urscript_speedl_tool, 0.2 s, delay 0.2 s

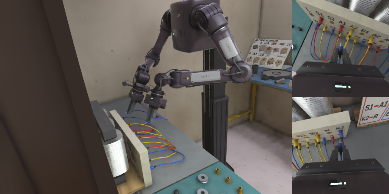R -156 500 1022, -47 87 -16, -32 0 95, 13. L -39 485 863, -38 86 -33, -66 0 75, 13. Base. Camera 1485, -5 38 92, 99 12 0

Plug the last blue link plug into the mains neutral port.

speedl(in_tool([0.002, -0.024, 0.091, 0.02, -0.01, -0.11]), a=5) # right
rq_move(255) # right
speedl(in_tool([0.028, -0.024, 0.018, -0.08, 0.01, 0.18]), a=5) # left
rq_move(255) # left
set_base([0.000, 0.000, 0.00])
